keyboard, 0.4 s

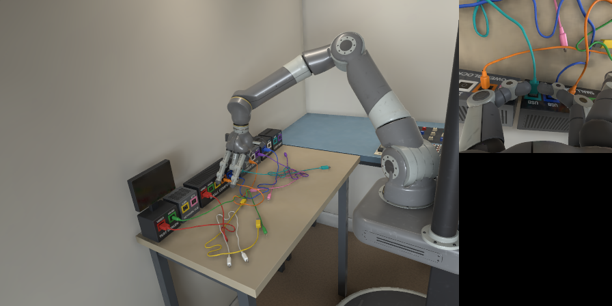R -33 600 1192, -12 99 4, -46 -3 -89, 10, tips 0 -20 157, 30 126 155, 0 13 160, -30 126 155. Base. Camera 653, -5 40 92, 99 13 0

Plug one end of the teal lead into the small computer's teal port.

> a1 r1 w2 x10 thumb 0 -3 2 middle 0 4 3
